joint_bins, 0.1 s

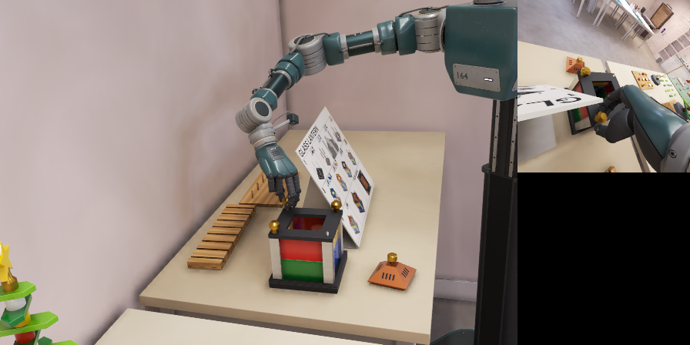R joints 81 44 -99 74 124 -57 -73, 579 -142 163, 0 0 -100, 4 100 0, 22, tips 15 28 124, 24 66 126, 6 65 126, -10 43 56, -22 42 51. Torso joints 817. Base. Camera 1222 891 714, -45 -81 -36, -85 51 -9

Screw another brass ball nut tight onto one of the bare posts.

128 114 129 107 129 98 91 83 128 127 128 128 130 128 128 130 128 128 128 129 128 128 130 128 128 128 128
